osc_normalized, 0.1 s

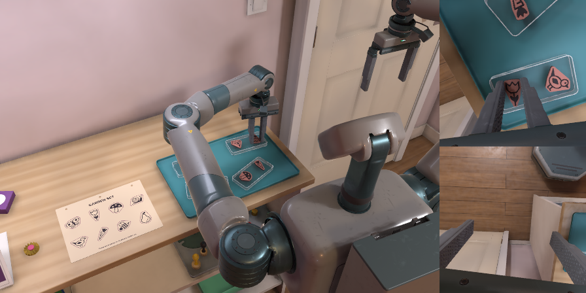R 455 -396 316, 0 0 -100, 0 100 0, 128. L 642 -71 32, 0 0 -100, 14 99 -1, 26. Base. Camera -389 473 1073, 68 -27 -68, -37 -93 0

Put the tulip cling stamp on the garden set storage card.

[0.000, 0.000, 0.000, 0.000, 0.000, 0.000, -1.00, 0.006, -0.001, 0.012, 0.019, 0.059, 0.000, 0.74, 0.000, 0.000, 0.000]
